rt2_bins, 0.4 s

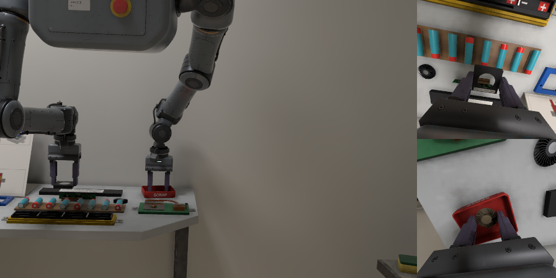R 513 -38 20, 0 0 -100, -17 99 0, 47. L 321 231 76, 0 0 -100, -17 99 0, 57. Base. Camera -1198 -365 460, 99 9 -14, 10 -99 5

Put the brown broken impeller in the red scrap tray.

0 128 128 128 128 128 128 89 128 128 128 128 128 128 126 128 128 128
